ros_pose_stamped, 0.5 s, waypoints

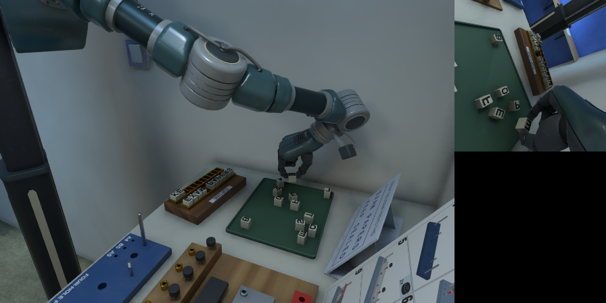R 478 -383 62, 24 27 -93, -79 62 -2, 6, tips 15 31 124, 16 61 125, 6 43 69, -9 40 61, -21 39 55. Base. Camera -39 -849 439, 51 76 -41, 82 -57 -2
pose: {position: {x: 0.4780, y: -0.3833, z: 0.0622}, orientation: {x: -0.433, y: 0.883, z: 0.069, w: 0.168}}
gripper: {position: 0.0060}
thumb: {thumb_x: 0.0152, thumb_y: 0.0314, thumb_z: 0.1238}
index: {index_x: 0.0160, index_y: 0.0614, index_z: 0.1251}
middle: {middle_x: 0.0064, middle_y: 0.0435, middle_z: 0.0686}
ring: {ring_x: -0.0095, ring_y: 0.0398, ring_z: 0.0609}
little: {little_x: -0.0209, little_y: 0.0394, little_z: 0.0551}
base: {forward: 0.0000, left: 0.0000, turn_left: 0.000}

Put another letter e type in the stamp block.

pose: {position: {x: 0.3753, y: -0.3744, z: 0.0991}, orientation: {x: -0.771, y: 0.612, z: 0.130, w: 0.118}}
gripper: {position: 0.0000}
thumb: {thumb_x: 0.0162, thumb_y: 0.0432, thumb_z: 0.1205}
index: {index_x: 0.0175, index_y: 0.0504, index_z: 0.1217}
middle: {middle_x: 0.0064, middle_y: 0.0435, middle_z: 0.0650}
ring: {ring_x: -0.0094, ring_y: 0.0408, ring_z: 0.0576}
little: {little_x: -0.0209, little_y: 0.0399, little_z: 0.0528}
base: {forward: 0.0000, left: 0.0001, turn_left: 0.000}
